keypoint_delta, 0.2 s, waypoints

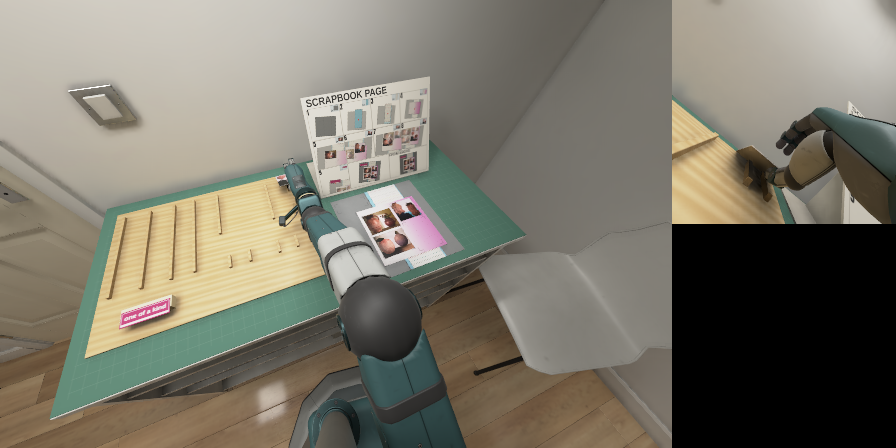R -149 521 559, -27 63 73, -22 -78 59, 32, tips 15 23 125, 21 69 125, 4 69 125. Base. Head 77 55. Camera 576, 0 82 57, 100 0 0

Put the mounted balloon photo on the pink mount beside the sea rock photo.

R501503498496491509500503497t500505500i500495500m500495500 B500500500
